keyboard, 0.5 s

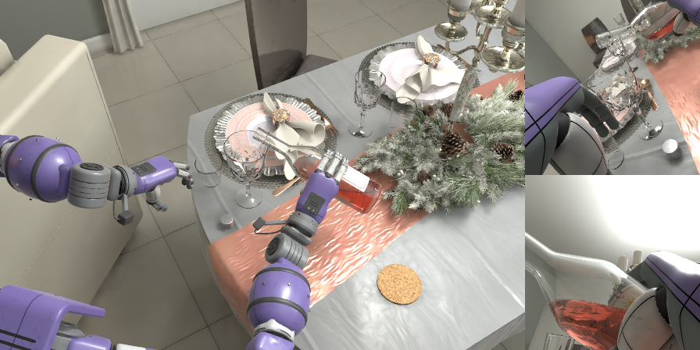R 131 834 720, 34 26 91, 36 -92 13, 52, tips 16 12 124, 21 79 125, 4 78 124, -13 79 121. L -198 848 654, 20 96 20, -67 28 -68, 56, tips 15 -11 124, 23 -82 125, 6 -82 126, -10 -40 66. Camera 1785, -1 77 64, 100 1 0

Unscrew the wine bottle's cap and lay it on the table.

R> r3 k2 l5 x15 L> a38 r59 w5 i2 q1 l2
